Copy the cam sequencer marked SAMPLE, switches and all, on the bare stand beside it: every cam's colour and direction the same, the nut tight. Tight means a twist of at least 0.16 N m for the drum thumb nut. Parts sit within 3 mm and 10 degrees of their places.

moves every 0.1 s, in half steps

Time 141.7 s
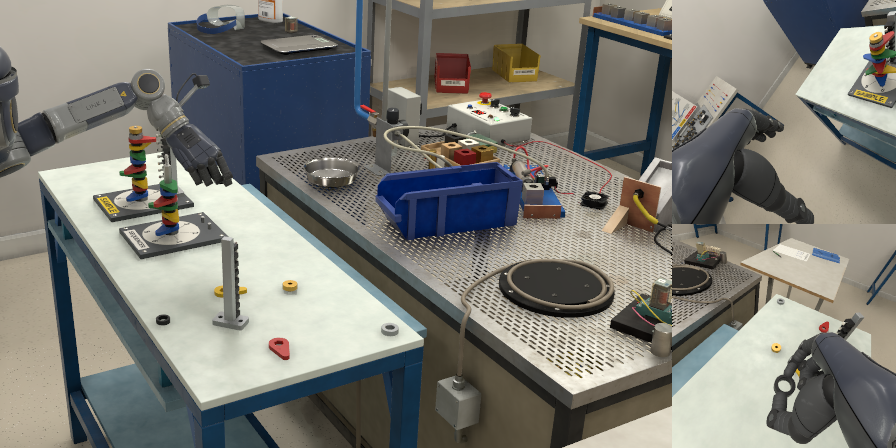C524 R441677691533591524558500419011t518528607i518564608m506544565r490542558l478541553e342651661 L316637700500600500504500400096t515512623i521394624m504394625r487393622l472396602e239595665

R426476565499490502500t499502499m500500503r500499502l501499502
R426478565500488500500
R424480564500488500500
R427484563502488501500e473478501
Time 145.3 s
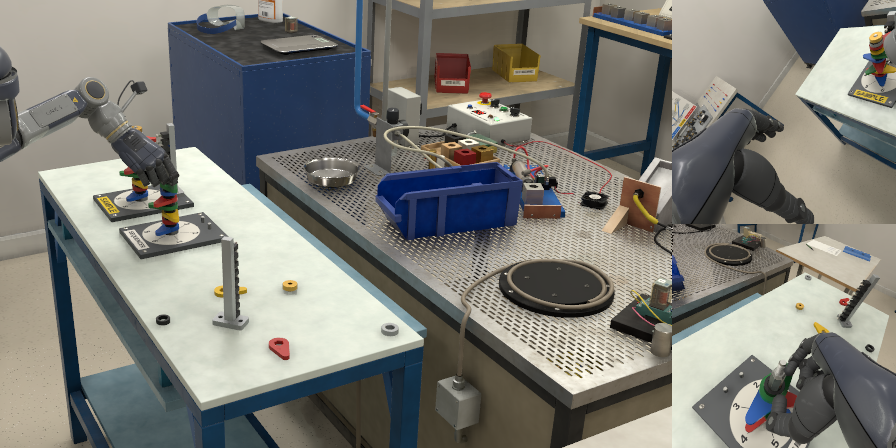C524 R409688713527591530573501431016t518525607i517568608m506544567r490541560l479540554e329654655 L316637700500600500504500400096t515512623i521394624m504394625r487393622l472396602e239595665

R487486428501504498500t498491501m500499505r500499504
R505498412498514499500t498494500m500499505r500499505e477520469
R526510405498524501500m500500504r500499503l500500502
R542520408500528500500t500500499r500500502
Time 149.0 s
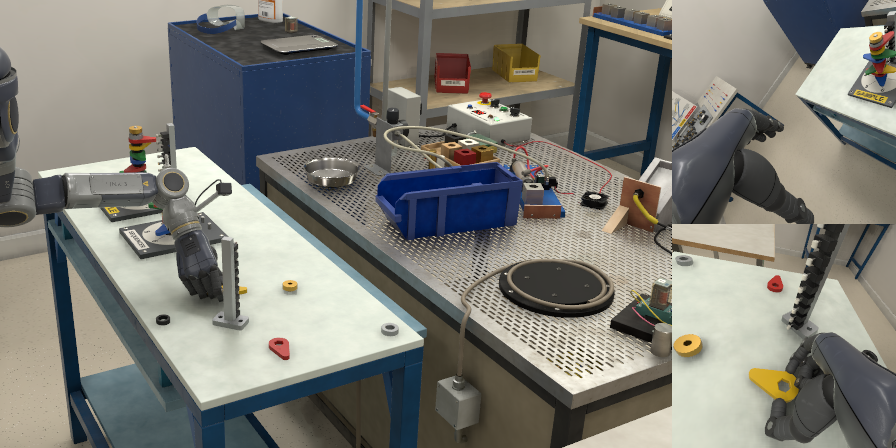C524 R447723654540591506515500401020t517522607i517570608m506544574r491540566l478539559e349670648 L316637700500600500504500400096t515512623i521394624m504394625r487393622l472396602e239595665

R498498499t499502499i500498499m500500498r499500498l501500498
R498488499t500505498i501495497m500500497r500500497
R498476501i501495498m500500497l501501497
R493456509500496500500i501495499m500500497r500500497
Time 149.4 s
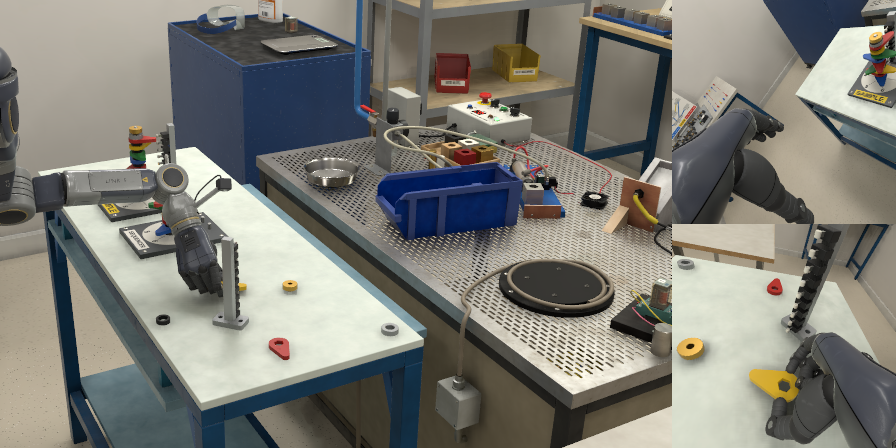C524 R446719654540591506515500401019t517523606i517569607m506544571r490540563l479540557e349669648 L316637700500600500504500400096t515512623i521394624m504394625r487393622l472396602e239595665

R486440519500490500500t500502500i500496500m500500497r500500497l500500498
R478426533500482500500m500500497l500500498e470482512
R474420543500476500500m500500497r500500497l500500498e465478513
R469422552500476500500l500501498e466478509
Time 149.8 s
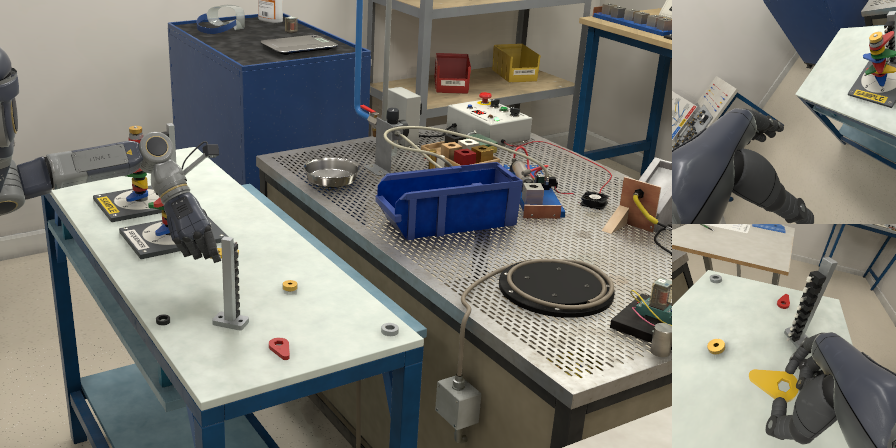C524 R442704663539591512529500404019t517523607i517569608m506544567r490540560l479540554e343666651 L316637700500600500504500400096t515512623i521394624m504394625r487393622l472396602e239595665

R466426557500476500500m500501498r500501498e471478509
R465432561500476500500e472476511
R464436565500478500500r499501499e474474512
R461440566500478500500e478474513
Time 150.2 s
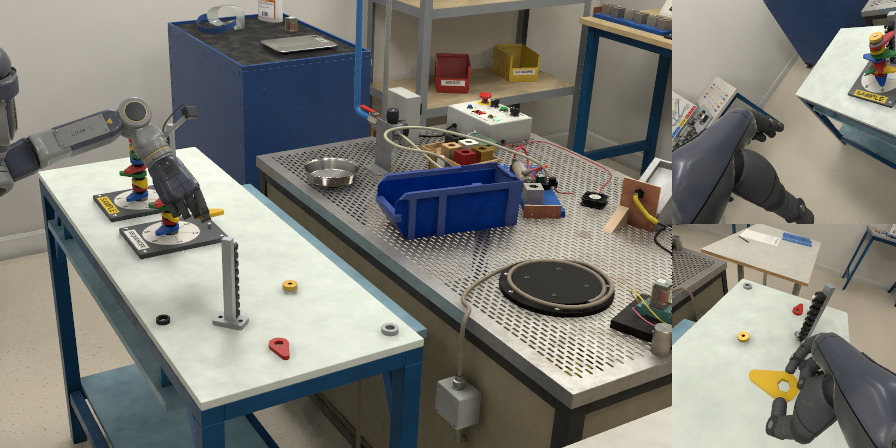C524 R434689677536591519545500411019t517523607i517569608m506545566r490541559l479541553e337661653 L316637700500600500504500400096t515512623i521394624m504394625r487393622l472396602e239595665

R460444570500478500500e478474513
R458446569500478500500e480474513
R457448573500476500500e482472512
R457454573501476498500e484472512
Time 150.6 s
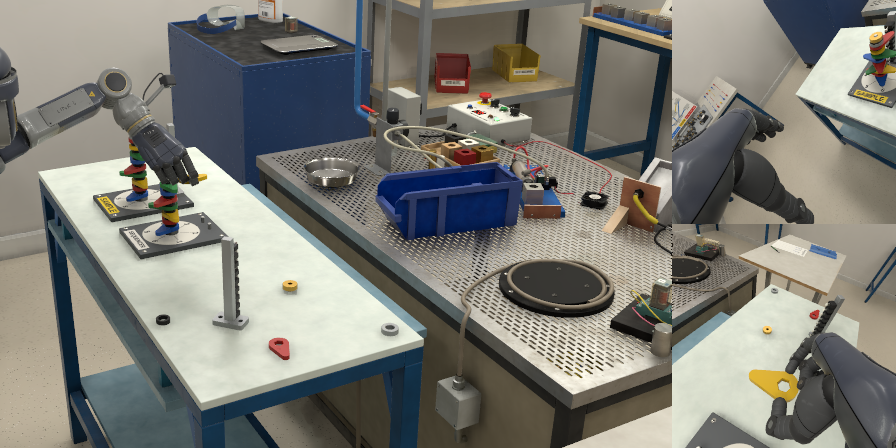C524 R424678694532592524560500420019t517523607i517569608m506545566r490541559l478541553e332655655 L316637700500600500504500400096t515512623i521394624m504394625r487393622l472396602e239595665

R457460575500474500500e485472510
R456466577500470500500e487476509
R457472575502468501500e490478508
R464482565502470501500e491486504
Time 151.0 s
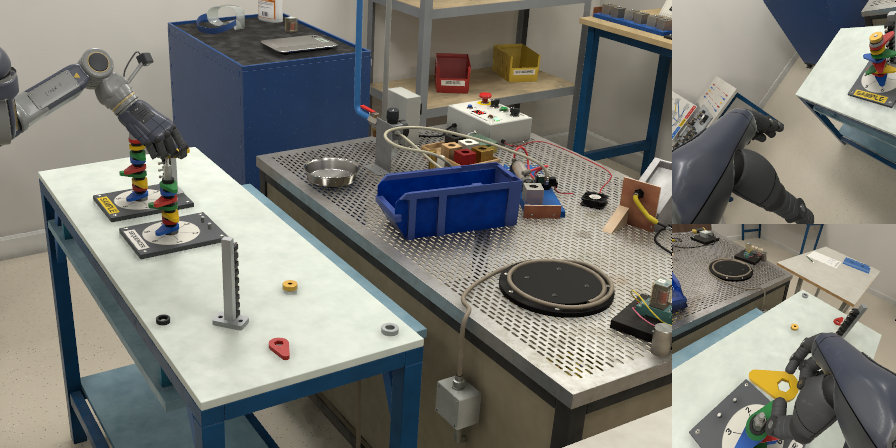C524 R415671711526592531577500436019t517523607i517569608m506545566r490541559l478541553e329649657 L316637700500600500504500400096t515512623i521394624m504394625r487393622l472396602e239595665

R472492548502472501500
R481504530500478500500
R489510516501486498500
R494508507502492501500
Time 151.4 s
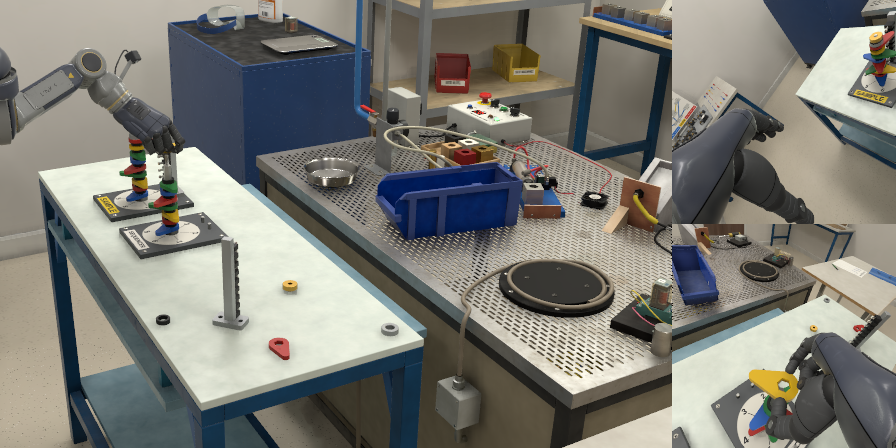C524 R411672717522591534585500447019t517523607i517569608m506545566r490541559l478541553e328650657 L316637700500600500504500400096t515512623i521394624m504394625r487393622l472396602e239595665

hold
hold
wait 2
R501498496
hold
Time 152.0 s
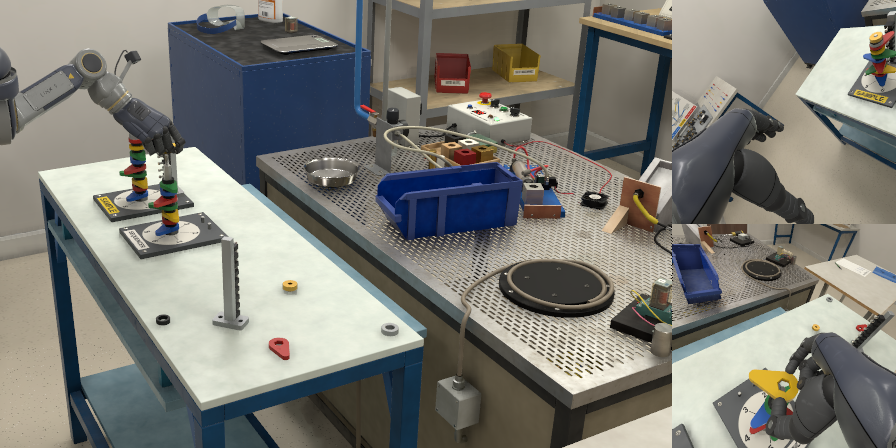C524 R411672717521591535585501448019t517523607i517569608m506545566r490541559l478541553e328650656 L316637700500600500504500400096t515512623i521394624m504394625r487393622l472396602e239595665

hold
hold
R501510496500502500500
R501522496500504500500
R501526496
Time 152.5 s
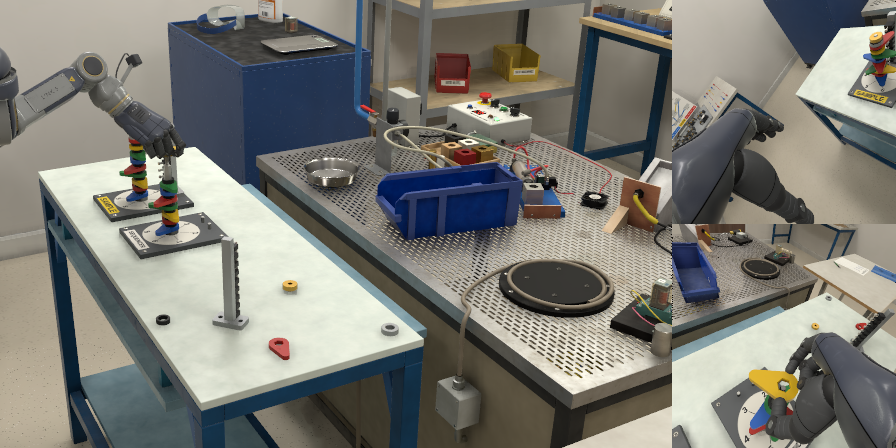C524 R411675717521591534584500446019t517523607i517569608m506545566r490541559l478541553e328651656 L316637700500600500504500400096t515512623i521394624m504394625r487393622l472396602e239595665

R501524496
R499520498
R499518498
R499518498
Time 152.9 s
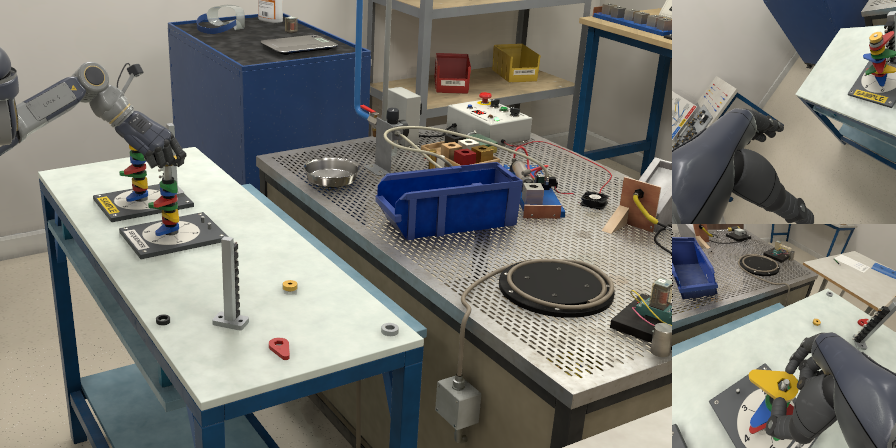C524 R411680717521591534584501446019t517523607i517569608m506545566r490541559l478541553e329653655 L316637700500600500504500400096t515512623i521394624m504394625r487393622l472396602e239595665

R499522498
R499530498
R501532498e502508494
R501522498
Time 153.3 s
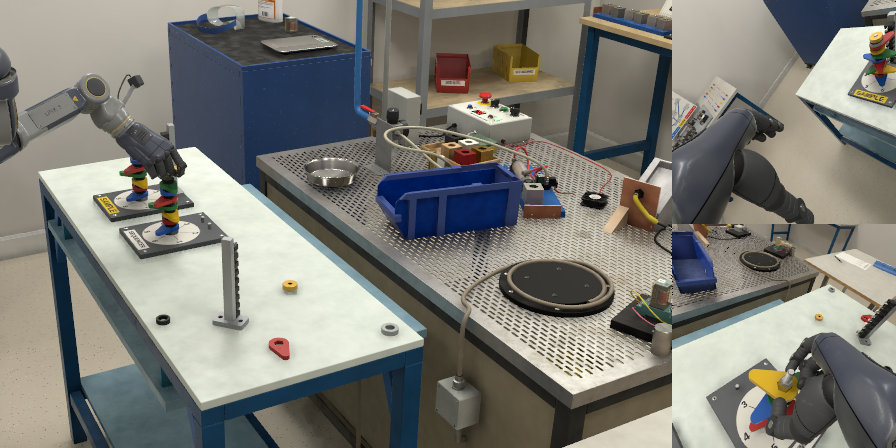C524 R411686717521592534584500446019t517523607i517569608m506545566r490541559l478541553e329656653 L316637700500600500504500400096t515512623i521394624m504394625r487393622l472396602e239595665

R499510498
hold
hold
hold
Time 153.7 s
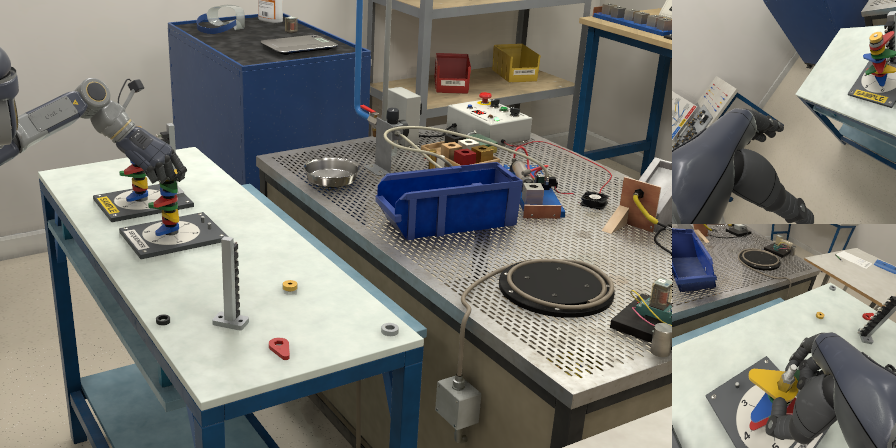C524 R411688717521591534584500446019t517523607i517569608m506545566r490541559l478541553e329656653 L316637700500600500504500400096t515512623i521394624m504394625r487393622l472396602e239595665

R501500498t500501499i500498499
Rt499500500i500499500
Rt500498500i500502500
R499498496t500497500i500503500
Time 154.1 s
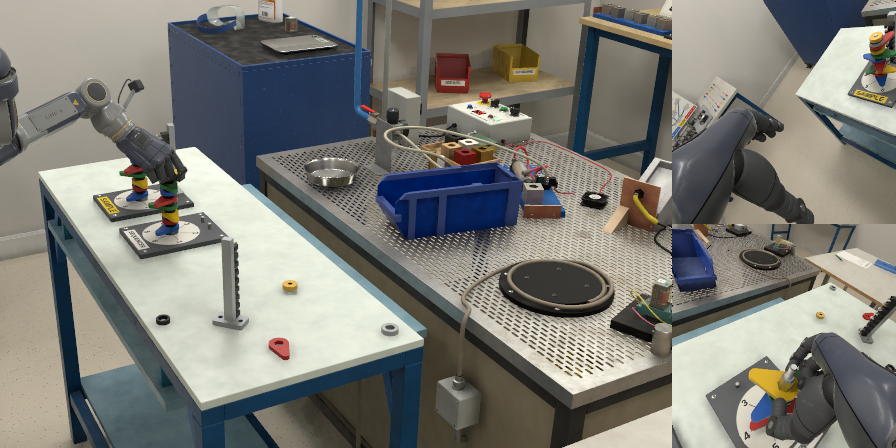C524 R411688717521591534584501446020t516522607i517570608m506545566r490541559l478541553e329656653 L316637700500600500504500400096t515512623i521394624m504394625r487393622l472396602e239595665

R492492483t500496500i500504500
R486488469t499495500i499506499m500500502r500500502l500500501
R481484449t499497500m500499505r500498503l500500502
R480486430501504498500m500500506r501498503
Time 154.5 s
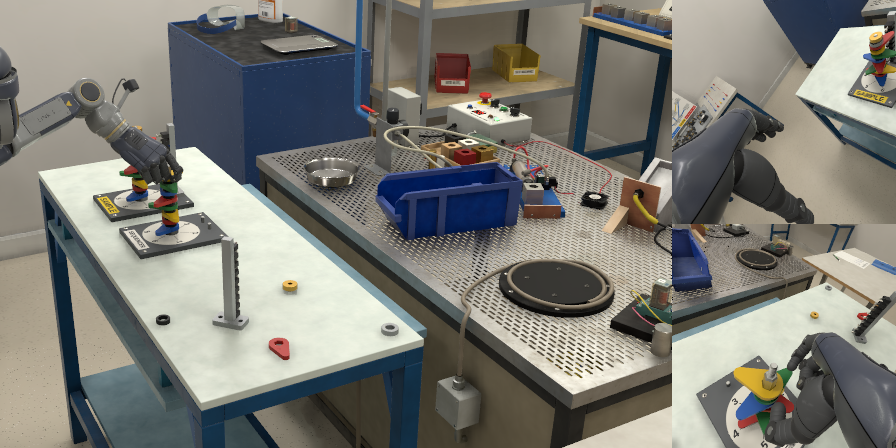C524 R409686711521591534584501446028t516517607i516576607m506544568r490541560l478541554e325658649 L316637700500600500504500400096t515512623i521394624m504394625r487393622l472396602e239595665

R485494411501514498500m500499505r500498503l500500502e470522457
R494502401500524500500m500500504r500500502e476518460
R501510397499530502500r500500502l500500502e485520465
R508520396498534501500t501505500i500496501r500501503l501499504e493522467
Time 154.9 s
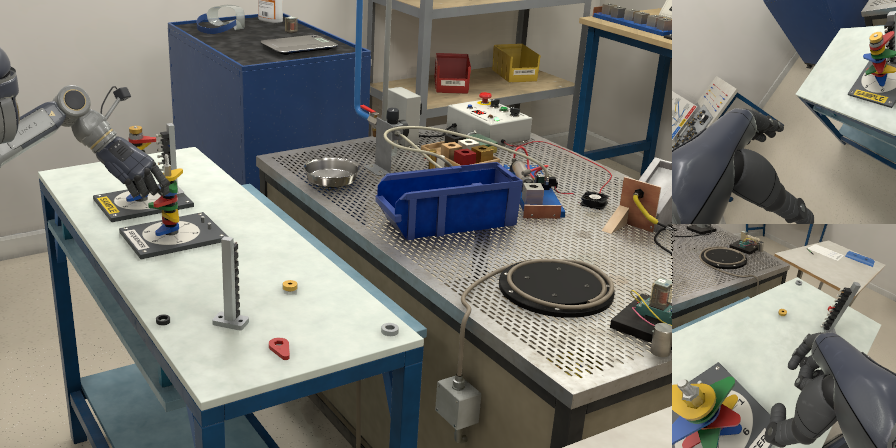C524 R407686690527591531575501434029t516517607i516577607m506544574r490539563l478541556e320664639 L316637699500600500504500400096t515512623i521394624m504394625r487393622l472396602e239595665

R511526399498536499500t501506500r500501503e498522468
R515528400500534500500i501495500l501499502e500520469
R519530400500534500500i501496500e503520474
R521534402498534499500e506520477
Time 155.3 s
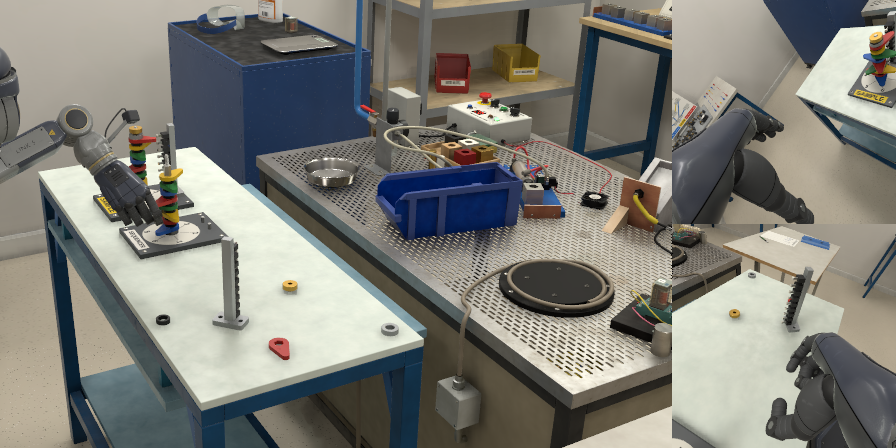C524 R411692668534591524556501417020t517523607i517572608m506544574r490540566l479539560e320669631 L316637700500600500504500400096t515512623i521394624m504394625r487393622l472396602e239595665

R520536404498532501500i500498500e508518479
R522538406499532502500t500497499
R523540409500534500500t500501499i500496499m500500499r500500499l500500499
R524542411500536500500t500500499i500498499m500499500r500500499l500499500
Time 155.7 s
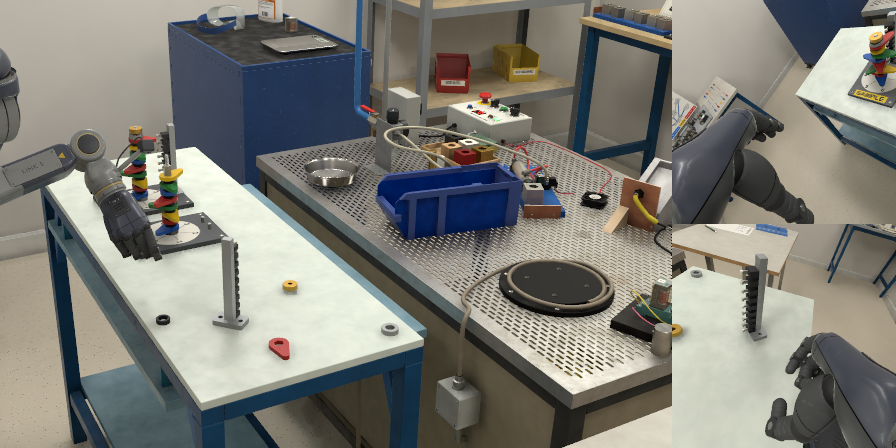C524 R416701648538591514534500406020t517522606i517570608m506544574r490540566l479539559e322673626 L316637700500600500504500400096t515512623i521394624m504394625r487393622l472396602e239595665

R523542417500538500500t500504500i500497499m500500499l500500499
R520540427498538499500t500501500i499502500m500500501r500500501l500500501
R515536444499534502500
R512530458499528502500
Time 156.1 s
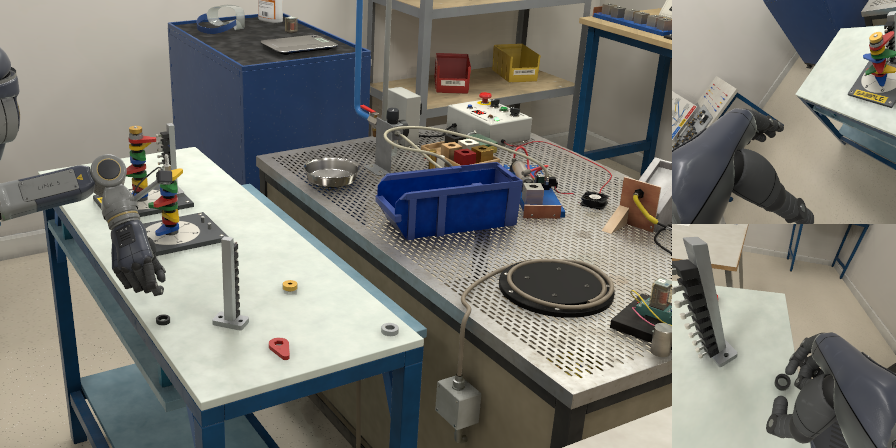C524 R421710632541591503507500400017t517524606i517569607m506544574r490540566l479539560e326675628 L316637700500600500504500400096t515512623i521394624m504394625r487393622l472396602e239595665

R508526471500522500500i500501500
R503524482500516500500
R500514492500508500500
R499504496
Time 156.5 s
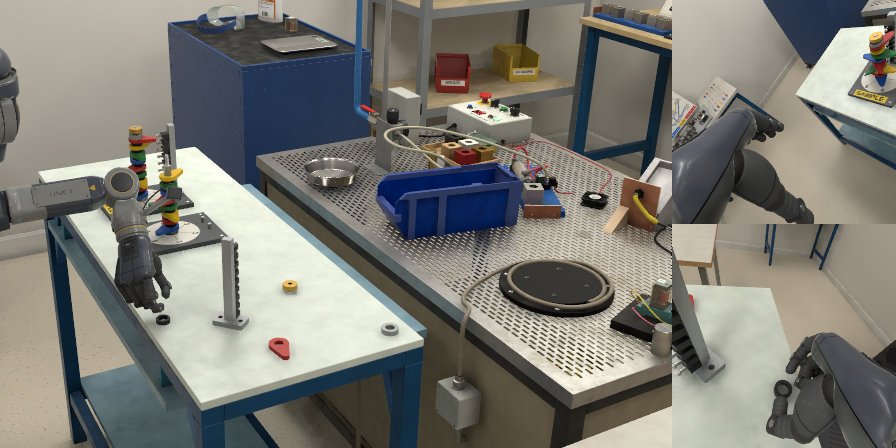C524 R422715628541591498494500400018t517524606i517570607m506544574r490540566l479539560e329675631 L316637700500600500504500400096t515512623i521394624m504394625r487393622l472396602e239595665

hold
R499498498500500500500
R499502498
R498516493
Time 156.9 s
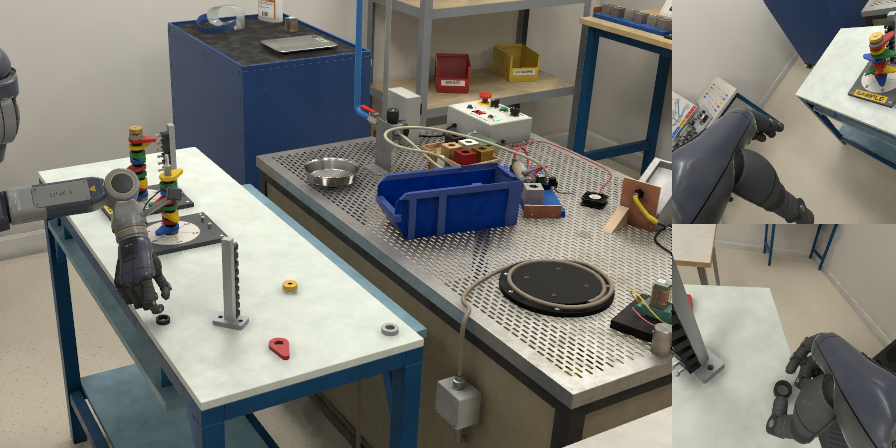C524 R422716627541591498494500400018t517524606i517570607m506544574r490540566l479539560e329675630 L316637700500600500504500400096t515512623i521394624m504394625r487393622l472396602e239595665

R497530487
R497532487
R498526491
R499518498
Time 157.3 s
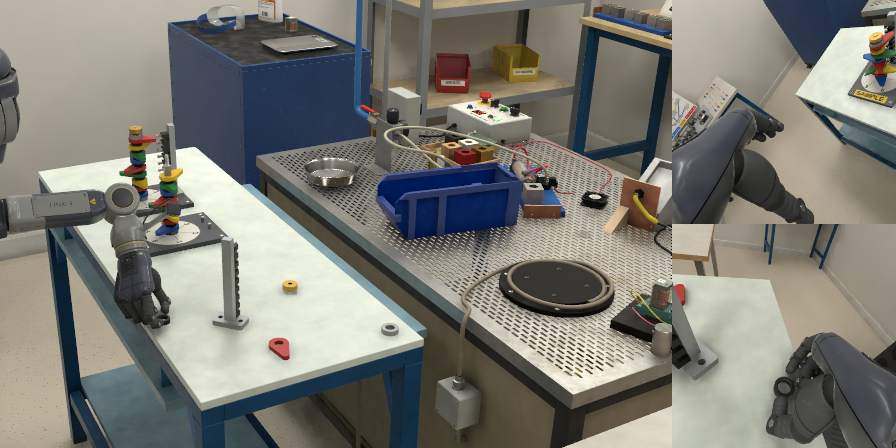C524 R422722626541591498494500400018t517524606i517570607m506544574r490540566l479539560e329676628 L316637699500600500504500400096t515512623i521394624m504394625r487393622l472396602e239595665

R499510498t501504501i500496501
R499504498
R499502498t501504500i501495500
Ri501495500
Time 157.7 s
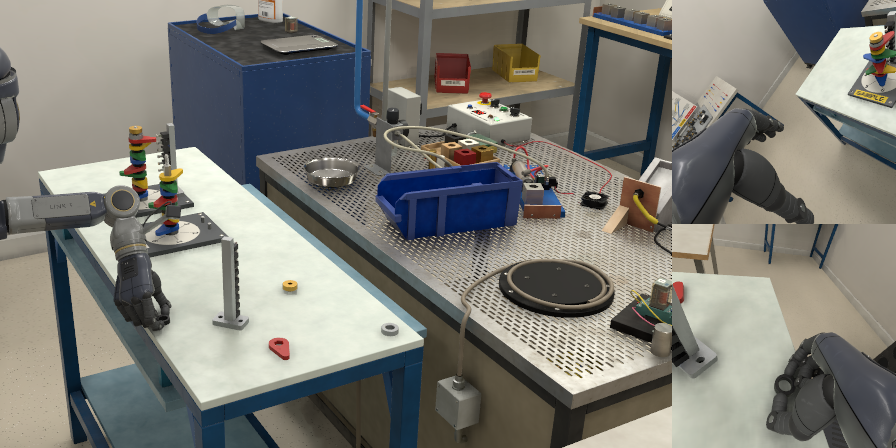C524 R422723625541591498494500400013t518527606i518566608m506544574r490540566l479539560e329676627 L316637700500600500504500400096t515512623i521394624m504394625r487393622l472396602e239595665

Rt500502500i501495500
Rt499499499i500499499r500500499l500500499
Rt499502499i500498498m500500497r500500497l500500497
R500500500i500498498l501500497
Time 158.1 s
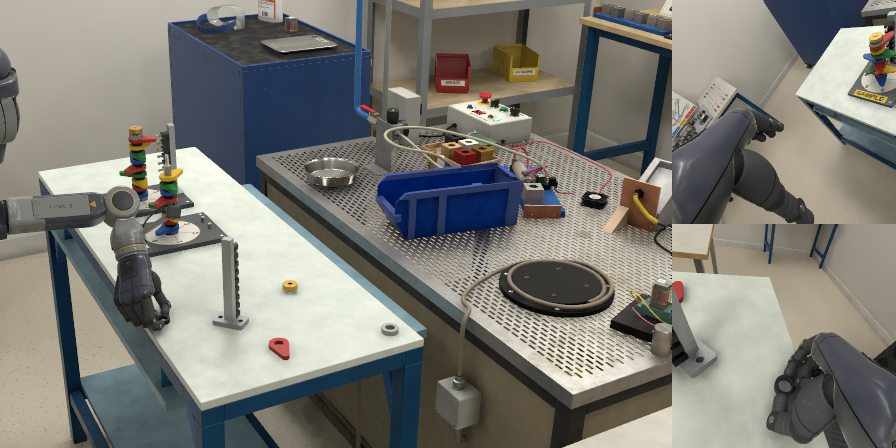C524 R422723626541591498494500400012t518527606i518565607m506544573r490540565l478539558e329676627 L316637700500600500504500400096t515512623i521394624m504394625r487393622l472396602e239595665

R499490502t500504499i500496499m500500497r500500497
R499476504t500502500m500500497r500500497l501501497
R498458514500494500500t500501500i500497500m500500497r500500497
R496444530500486500500m500500497r500501498
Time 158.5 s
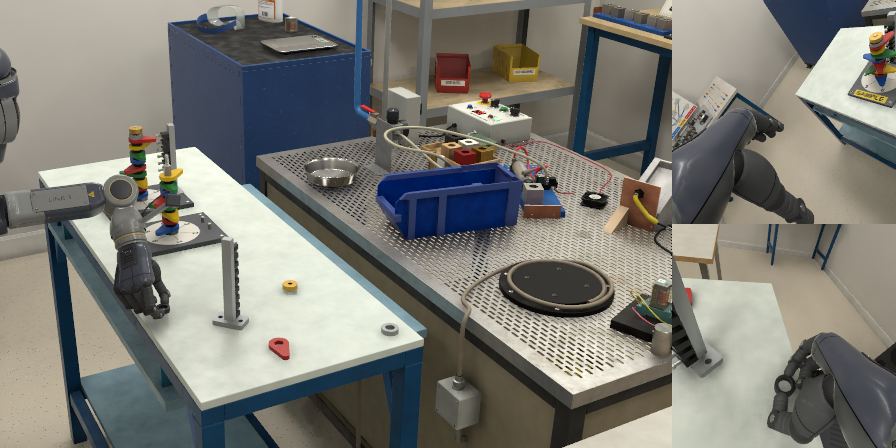C524 R421717628540592499497500400011t517528606i517565608m506544569r490540561l479540555e328676629 L316637700500600500504500400096t515512623i521394624m504394625r487393622l472396602e239595665

R493436550500476500500l500500499e485486510
R492434566500470500500e484484514
R491436576501470498500
R490440580501472498500
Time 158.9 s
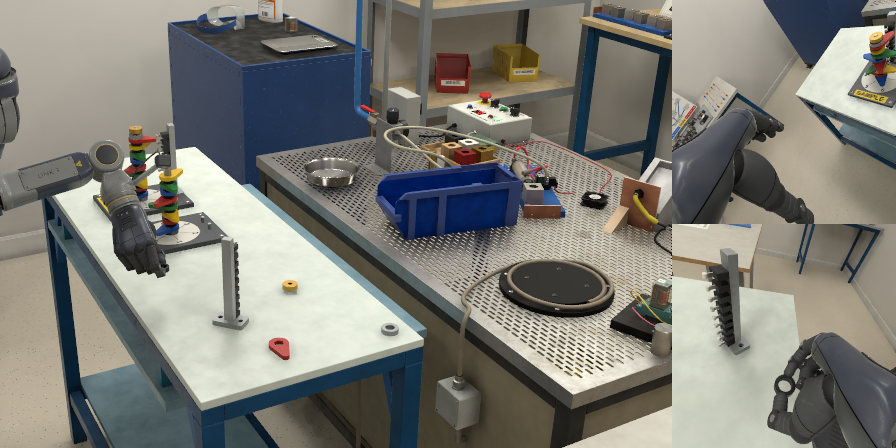C524 R419703644540591508519500402011t517528607i517565608m506544568r490541561l479540555e325672631 L316637700500600500504500400096t515512623i521394624m504394625r487393622l472396602e239595665

R489446584500474500500
R491450587500476500500i501496498m500500499r500501499
R491452587500476500500t501503499i501494498m500500498r500501498l500501499e498470539
R491452587501476498500l500501498e496468538
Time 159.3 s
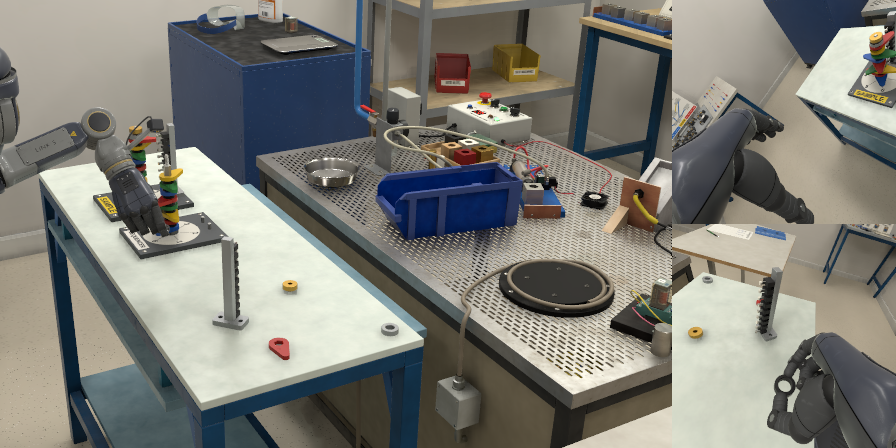C524 R417692664537592514536500407011t518528607i518564608m506544567r490542559l479541554e325667639 L316637700500600500504500400096t515512623i521394624m504394625r487393622l472396602e239595665

R490454589502476499500i501495499m500501498r499501498e498468537
R490456589502476501500t500503499r499500499
R490458590500476500500i501496498m500501500
R490460590501476498500m500500501r500500501l500500501
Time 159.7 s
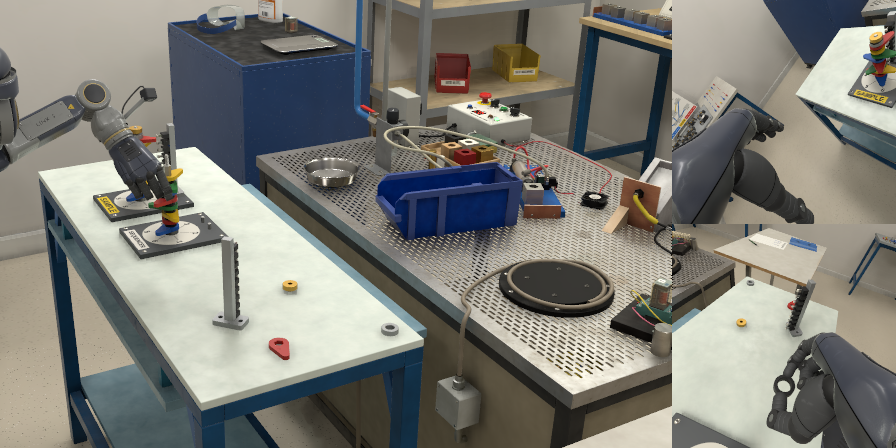C524 R415682684534592521552499415011t518528607i518564608m506545565r490542558l478541553e325660647 L316637700500600500504500400096t515512623i521394624m504394625r487393622l472396602e239595665

R490460590502474499500e505464535
R489462592502472501500t500504498e505462535
R489464592502470501500i501495498m500500499r500500499l501500499e510466532
R490468589502468501500e512470526
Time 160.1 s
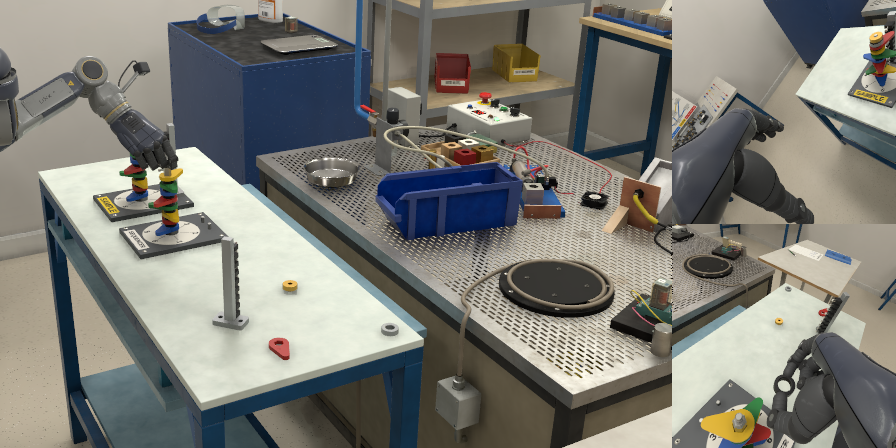C524 R413674705529592528569500428011t518528607i518564608m506545566r490542559l478541553e327653654 L316637700500600500504500400096t515512623i521394624m504394625r487393622l472396602e239595665

R492476575502468501500e509478519
R493486554500470500500i500495498m500500499r500501499e506488510
R494496536501476498500e503498503
R496504522502484499500t500503499e502500501
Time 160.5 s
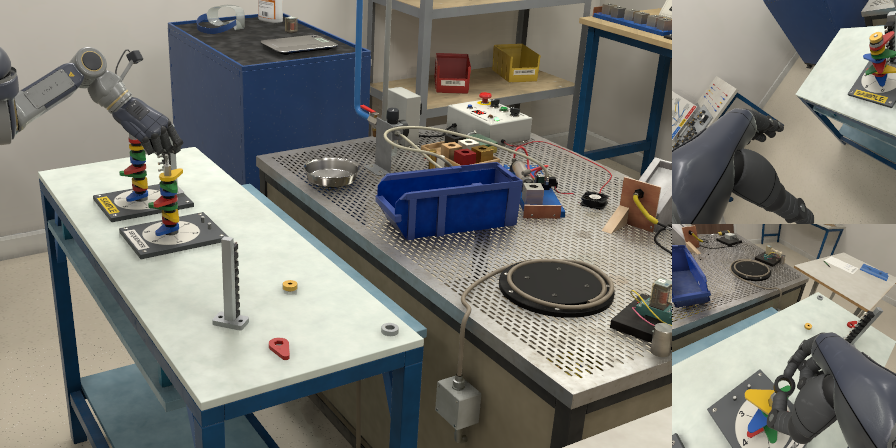C524 R411672717523591533582500443011t518528607i517564608m506545565r490542558l479541552e328649657 L316637700500600500504500400096t515512623i521394624m504394625r487393622l472396602e239595665

R498506508502492501500t500502499i501496498m500500501r500500501l500500501
R500502500m500499502r500499502
Rm500499503l500499502
hold
hold
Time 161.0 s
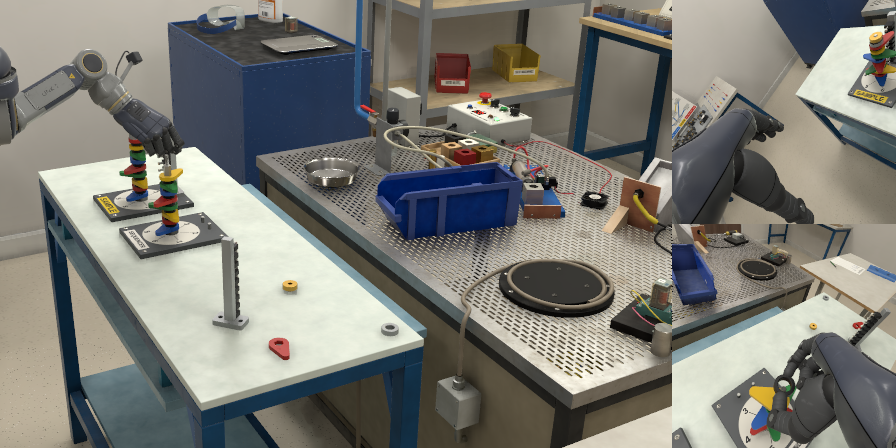C524 R411673718522591534583500445011t518528607i518564608m506544567r490541560l478540554e328650657 L316637700500600500504500400096t515512623i521394624m504394625r487393622l472396602e239595665

R499508496
R499518496
R501522496
R501522496
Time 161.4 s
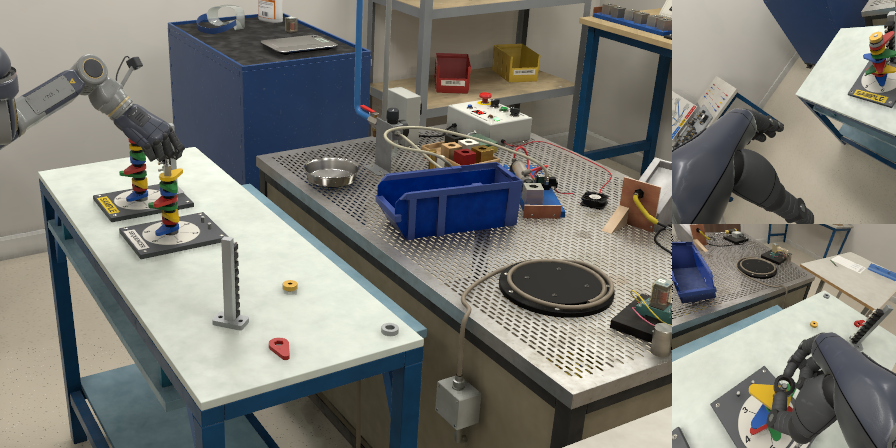C524 R411676717522591534583500445011t518528607i518564608m506544568r490541560l478540554e328651656 L316637700500600500504500400096t515512623i521394624m504394625r487393622l472396602e239595665

R499520496
R499518498
R499520498
R499522498
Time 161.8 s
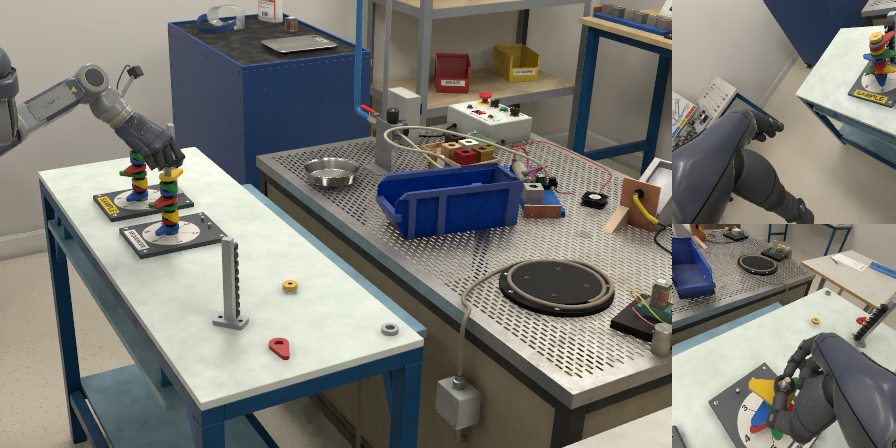C524 R411681717522591534583500445011t518528607i518564608m506544568r490541560l478540554e329654654 L316637700500600500504500400096t515512623i521394624m504394625r487393622l472396602e239595665

R499520498
R501518498
R501514498
R499508498
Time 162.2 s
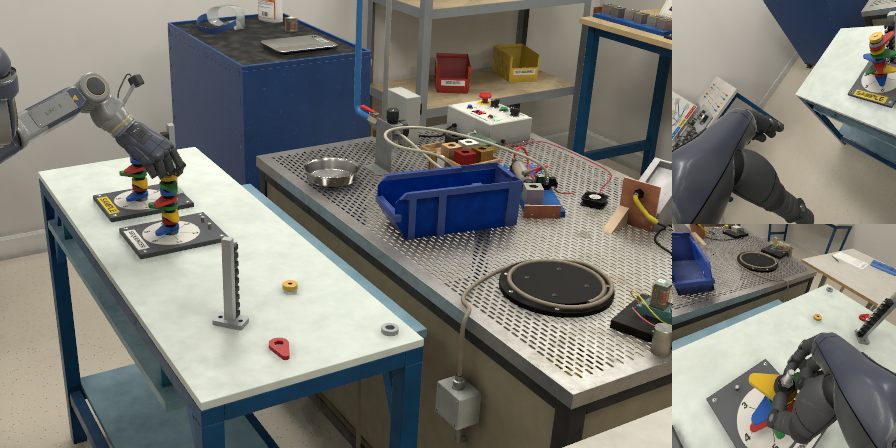C524 R411685717522591534583500445011t518528607i518564608m506544568r490541560l478540554e330656653 L316637700500600500504500400096t515512623i521394624m504394625r487393622l472396602e239595665

hold
R499500498
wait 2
Rt500501499i500497499r500500501
R501500498i500499500r500500501
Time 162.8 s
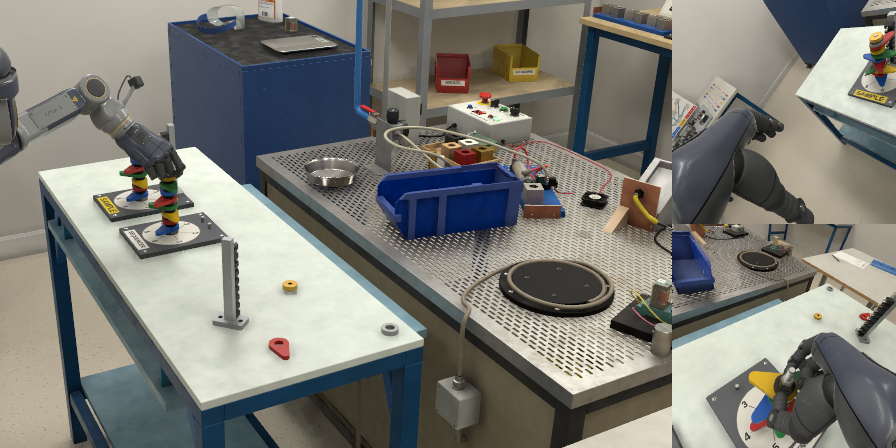C524 R411686717522591534583500445011t518528607i518564608m506544568r490541560l478540554e330656653 L316637700500600500504500400096t515512623i521394624m504394625r487393622l472396602e239595665

Rt500499500i500501500r500500499
R499496496r500500499
R494490484t500498500i500502500
R490482470t500497500i500503500
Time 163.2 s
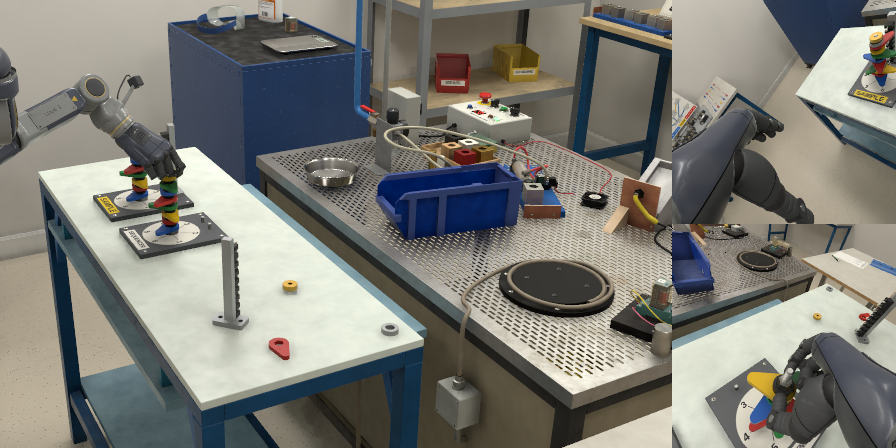C524 R411685716522591534583500445013t518527607i518566608m506544568r490541560l478540554e329656653 L316637700500600500504500400096t515512623i521394624m504394625r487393622l472396602e239595665

R490470452t499492500i499508500m500500501r500500501l500500501e474502482
R495458436t498490501i499510499m500500504r500500502l500499502e470500481
R507448423500496500500t498493500i499508499m500500505r500500503l501499503
R519444414500494500500m500500505r500501503l501499503
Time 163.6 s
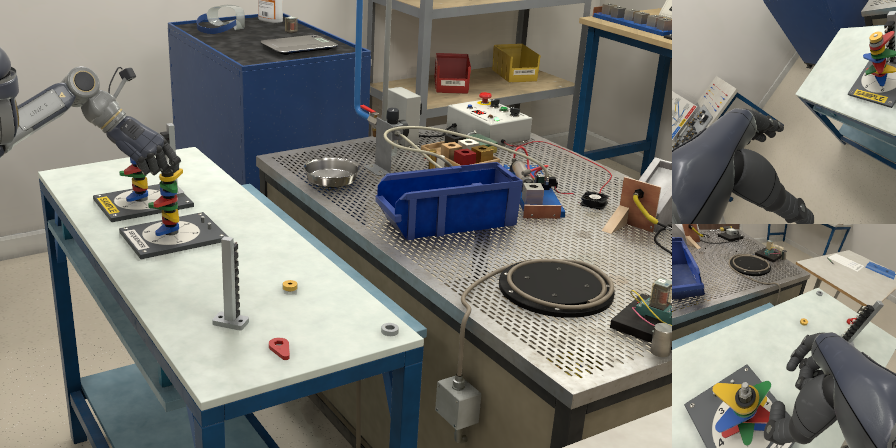C524 R410677703522591535584500446027t517518607i517576608m506543571r490541562l478539556e323657648 L316637700500600500504500400096t515512623i521394624m504394625r487393622l472396602e239595665

R531446409498492499500r500500502
R538452409498490499500r500500502l500500502
R543458410500490500500m500500501e506494510
R548462409500490500500r500500502
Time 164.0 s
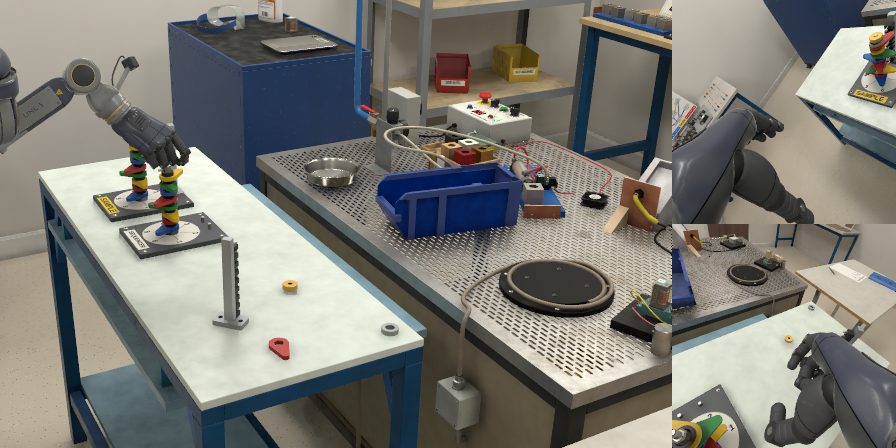C524 R418666684519591536588501452028t516517607i516577607m506543574r490541564l479539559e323658647 L316637700500600500504500400096t515512623i521394624m504394625r487393622l472396602e239595665

R550466410500490500500r500499501
R554470409498490499500
R556478408498490499500r500499501
R558486408500488500500
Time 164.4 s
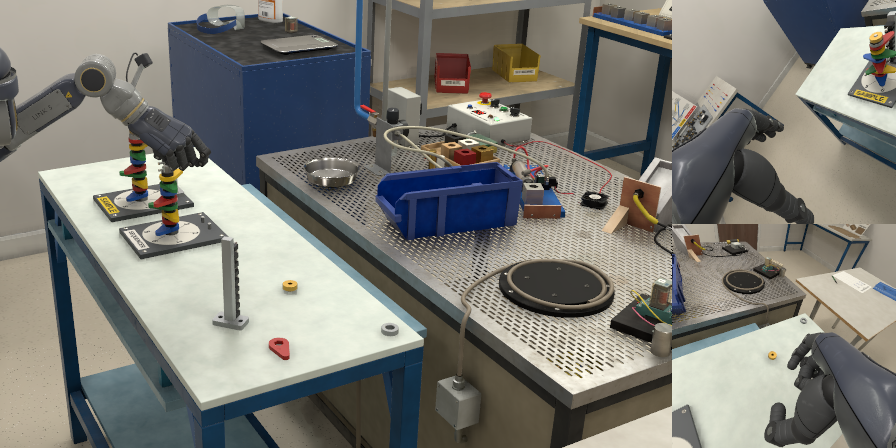C524 R430660665516592537591501459028t516517607i516577607m506543574r490540565l479539559e331655655 L316637700500600500504500400096t515512623i521394624m504394625r487393622l472396602e239595665

R560492409501488498500
R560500409501490498500
R560508411500490500500
R561514413498490499500
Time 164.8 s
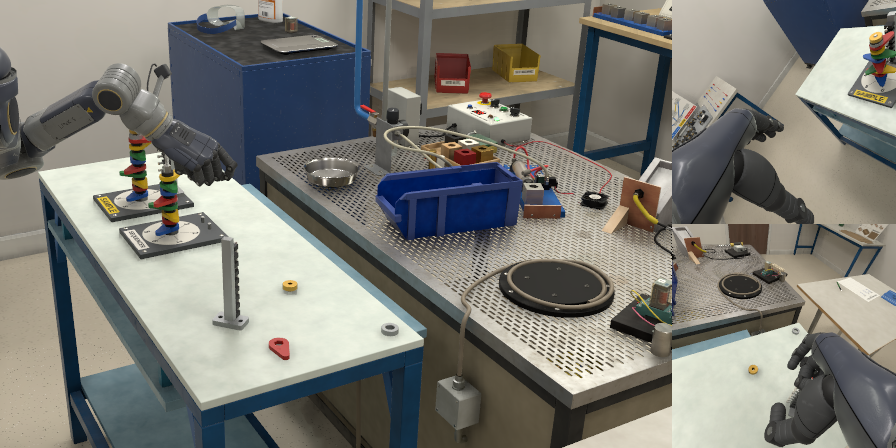C524 R443660645513591539594501467028t516517607i516577607m506543574r490540566l479539559e353652663 L316637700500600500504500400096t515512623i521394624m504394625r487393622l472396602e239595665

R561526415498490499500e612496502
R559536415500490500500e607502488
R558544418501490498500e598510475
R554552424501490498500
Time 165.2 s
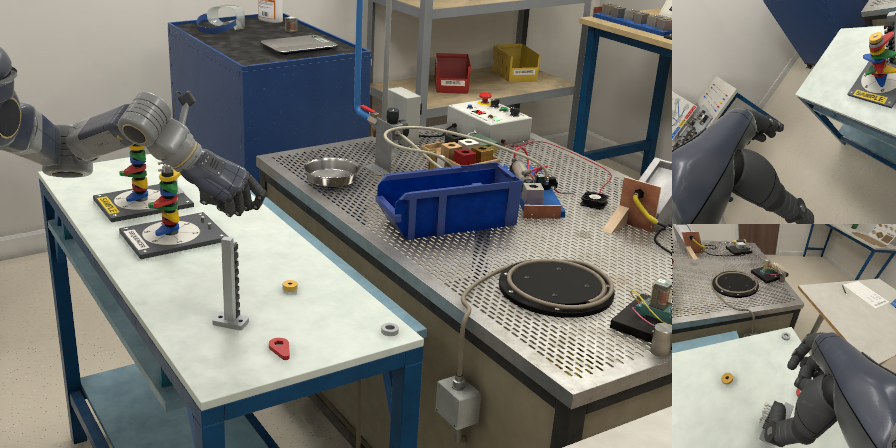C524 R457668628510591539597500475028t516517607i516577607m506543574r490540566l479539559e377653661 L316637700500600500504500400096t515512623i521394624m504394625r487393622l472396602e239595665

R548562430500490500500
R545570436500490500500
R541580443501490498500
R534588451501490498500e528530458
